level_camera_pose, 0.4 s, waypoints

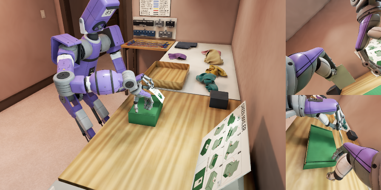R -11 577 950, -5 100 -5, 75 7 66, 50, tips 15 15 125, 21 79 126, 4 79 125, -12 80 122. L 47 513 1081, 85 47 -24, -46 88 13, 0, tips 14 -41 124, 20 -51 126, 3 -52 125, -12 -46 120. Base. Camera 701, 0 46 89, 100 1 0
R497644488495600495575507566050t500500500i500500500m500500500r500500500 L512628520585547476454588513000t500500500i500500500m500500500r500500500 B500500500

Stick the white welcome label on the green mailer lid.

L503628517585547477454588512000t503482493i499514495m501506497
